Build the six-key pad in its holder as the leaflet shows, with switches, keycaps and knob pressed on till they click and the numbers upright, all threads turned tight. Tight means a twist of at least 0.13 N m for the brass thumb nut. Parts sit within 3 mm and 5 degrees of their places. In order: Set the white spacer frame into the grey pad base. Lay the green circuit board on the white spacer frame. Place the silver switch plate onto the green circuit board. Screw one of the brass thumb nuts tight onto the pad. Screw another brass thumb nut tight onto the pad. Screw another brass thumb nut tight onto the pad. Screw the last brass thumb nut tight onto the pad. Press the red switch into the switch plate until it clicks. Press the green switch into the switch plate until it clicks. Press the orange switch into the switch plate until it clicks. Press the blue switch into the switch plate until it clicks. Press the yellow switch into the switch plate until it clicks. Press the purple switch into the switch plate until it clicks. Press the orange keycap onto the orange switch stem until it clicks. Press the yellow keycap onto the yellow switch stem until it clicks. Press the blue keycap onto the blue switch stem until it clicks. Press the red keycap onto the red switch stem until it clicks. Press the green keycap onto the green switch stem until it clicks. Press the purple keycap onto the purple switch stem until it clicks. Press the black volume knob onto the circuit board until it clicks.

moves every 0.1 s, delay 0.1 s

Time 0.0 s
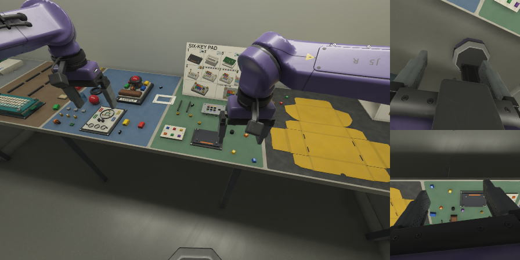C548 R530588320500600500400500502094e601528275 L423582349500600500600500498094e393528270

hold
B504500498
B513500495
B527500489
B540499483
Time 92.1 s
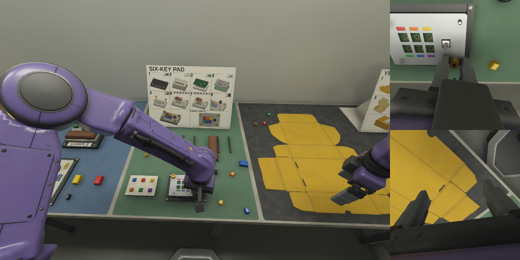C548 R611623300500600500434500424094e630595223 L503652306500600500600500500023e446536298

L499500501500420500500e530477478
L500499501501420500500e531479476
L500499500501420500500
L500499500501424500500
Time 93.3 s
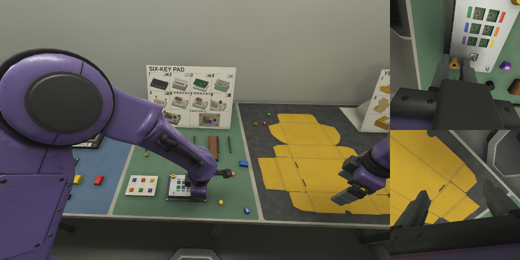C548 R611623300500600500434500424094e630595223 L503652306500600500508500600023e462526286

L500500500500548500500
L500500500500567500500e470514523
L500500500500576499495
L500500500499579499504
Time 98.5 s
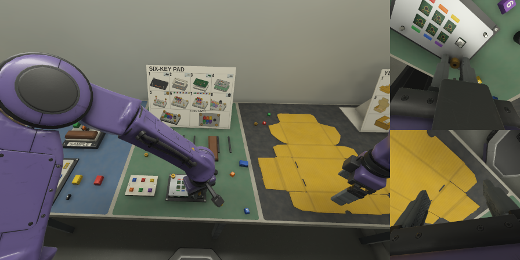C548 R611623300500600500434500424094e630594223 L503652306500600500580501560023e452531294

L500500501501424500500
L500500501501444500500
L500500500501468500500
hold
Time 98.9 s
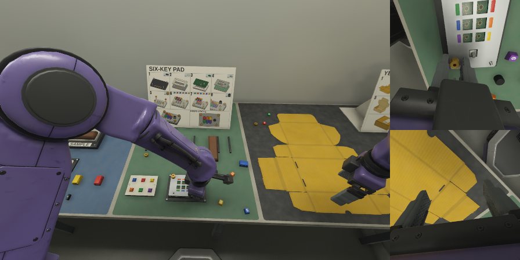C548 R611623300500600500434500424094e630595223 L503652306500600500517500598023e461527287

hold
hold
hold
L500499500500525500488e486505511
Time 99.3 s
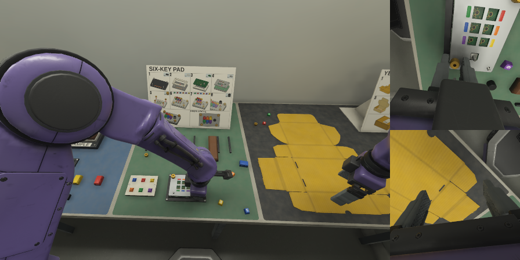C548 R611623300500600500434500424094e630595223 L503652306500600500511500599023e462526287

L500500500500549500500
L500500500499569500500
L499500501499577500500e466519525
L500500501499579500500
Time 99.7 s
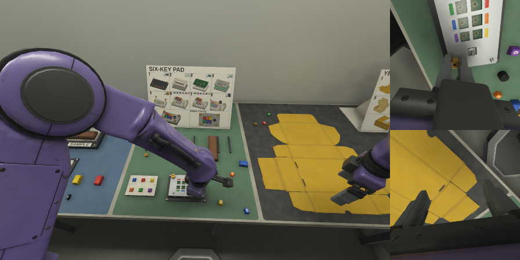C548 R611623300500600500434500424094e630595223 L503652306499600500557500582015e454530293

L500500501500580499494e464526525
L500500501500580499500
L500500501500581499500e467529521
L500500501500581500500
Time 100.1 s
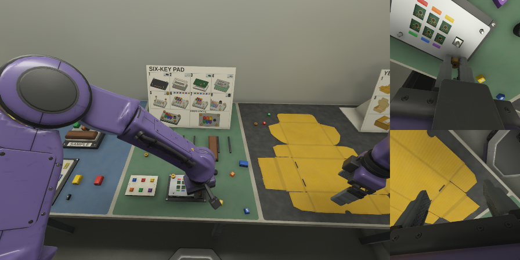C548 R611623300500600500434500424094e630595223 L503652306500600500598500519015e446536299

L500500501500580500500e472530516
L501500501500580500500
L501500501499580500500e477530512
L501500501499581500500
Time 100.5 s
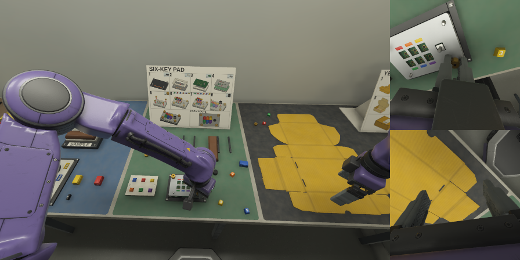C548 R611623300500600500434500424094e630595223 L503652306500600500570500429015e436547305

L501500500500581500500e481528508
L501500500500581499500
L501500500500580499500e483528506
L501500500499580500500
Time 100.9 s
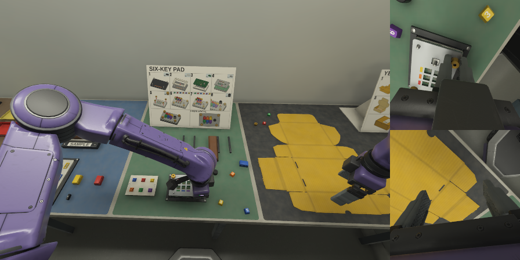C548 R611623300500600500434500424094e630595223 L503652306500600500489500401015e430555307

L501500500499580500500e486526504
L501500500499581500500
L501500500500581499500e488525502
L501500499500581499500e489523502
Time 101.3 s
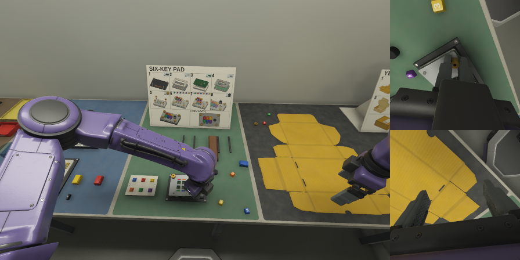C548 R611623300500600500434500424094e630594223 L503652306499600500417499445015e426562308

L500500499500581499500e490524501
L500500499500581500500e491523500
Re500501500 L500500499499581500500
L500500499499581500500e492523500
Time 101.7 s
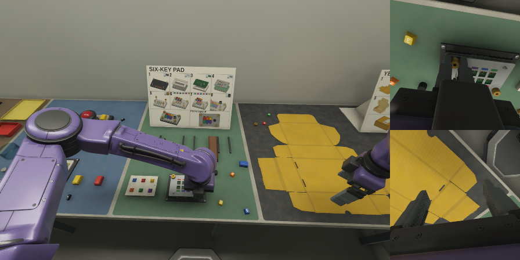C548 R611623300500600500434500424094e630595223 L503652306500600500404500529015e423569308

L500500500499577500500
L500500500500556500500
L500500500500529500510
L500500500500490500508e499499500
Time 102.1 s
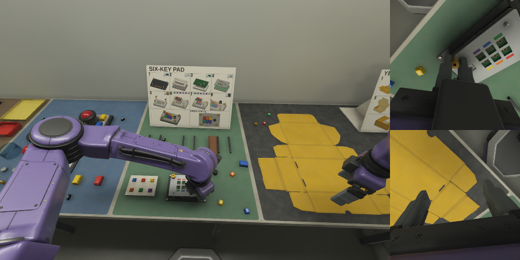C548 R611623300500600500434500424094e630595223 L503652306500600500447500585015e422574308

L500500500500458500500
L500500500500437500500e505485501
L500500500500428500500
L500500500500425500500e505481500
